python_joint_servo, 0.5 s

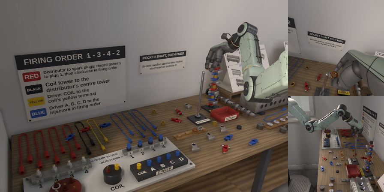R joints 26 47 79 28 -93 -3, 772 -195 1119, 4 34 -94, 99 -11 0, 11, tips 19 36 149, 21 78 150, 8 53 78, -14 51 70. Torso joints 688. Base. Camera -269 559 1501, 86 -31 -41, -33 -94 2
arm.servo_j([0.462, 0.827, 1.378, 0.485, -1.630, -0.053])
arm.gripper.move(0.011)
arm.move_thumb(0.019, 0.036, 0.149)
arm.move_index(0.021, 0.078, 0.150)
arm.move_middle(0.008, 0.053, 0.078)
arm.move_ring(-0.014, 0.051, 0.070)
torso.move(0.688)
base.move(0.000, 0.000, 0.000)

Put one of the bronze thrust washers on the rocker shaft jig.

arm.servo_j([0.421, 0.795, 1.413, 0.463, -1.619, -0.023])
arm.gripper.move(0.000)
arm.move_thumb(0.020, 0.041, 0.148)
arm.move_index(0.022, 0.072, 0.149)
arm.move_middle(0.008, 0.054, 0.079)
